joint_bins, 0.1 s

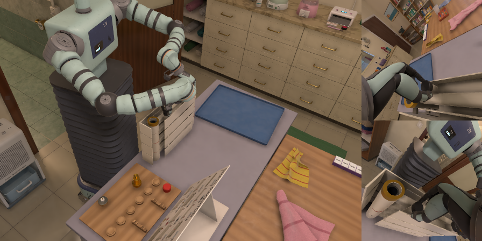R joints 62 36 -45 71 157 -141 -46, 451 -152 1100, -1 0 -100, -85 52 0, 14, tips 13 20 105, 12 57 106, 6 37 62. L joints 71 24 -66 95 82 -126 142, 492 13 1101, 0 0 -100, -93 -36 0, 15, tips 13 -20 104, 13 -58 106, 5 -37 63. Torso joints 408. Base. Camera 821 -1034 1968, -23 68 -69, 93 36 4

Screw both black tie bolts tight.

121 132 134 137 114 147 135 0 128 128 128 128 127 128 128 128 128 123 134 131 135 114 146 97 30 128 128 128 128 128 128 128 128 128 128 128 128 128
